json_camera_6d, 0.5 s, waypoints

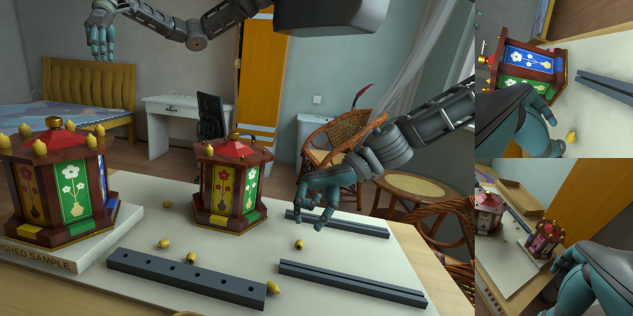R -410 -317 773, -8 94 34, 11 35 -93, 63, tips 15 8 124, 23 86 125, 6 86 126, -10 40 66. L 152 135 531, -35 91 -20, 86 24 -45, 13, tips 15 -27 125, 16 -67 125, 6 -43 74, -10 -40 66. Base. Camera 1143, 8 -94 -34
{"right": {"position": [-0.410, -0.317, 0.773], "rotation": [0.991, 0.038, 0.126, 0.105, 0.345, -0.933], "gripper": 0.063, "thumb": [0.015, 0.008, 0.124], "index": [0.023, 0.086, 0.125], "middle": [0.006, 0.086, 0.126], "ring": [-0.010, 0.040, 0.066]}, "left": {"position": [0.152, 0.135, 0.531], "rotation": [0.368, 0.330, 0.869, 0.859, 0.236, -0.454], "gripper": 0.013, "thumb": [0.015, -0.027, 0.125], "index": [0.016, -0.067, 0.125], "middle": [0.006, -0.043, 0.074], "ring": [-0.010, -0.040, 0.066]}, "base": [0.000, 0.000, 0.000]}

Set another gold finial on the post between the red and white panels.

{"right": {"position": [-0.410, -0.317, 0.773], "rotation": [0.991, 0.037, 0.126, 0.105, 0.345, -0.933], "gripper": 0.063, "thumb": [0.015, 0.008, 0.124], "index": [0.023, 0.086, 0.125], "middle": [0.006, 0.086, 0.126], "ring": [-0.010, 0.040, 0.066]}, "left": {"position": [0.148, 0.150, 0.537], "rotation": [0.375, 0.332, 0.866, 0.855, 0.238, -0.461], "gripper": 0.014, "thumb": [0.015, -0.027, 0.125], "index": [0.015, -0.067, 0.126], "middle": [0.006, -0.043, 0.074], "ring": [-0.010, -0.040, 0.066]}, "base": [0.000, 0.000, 0.000]}
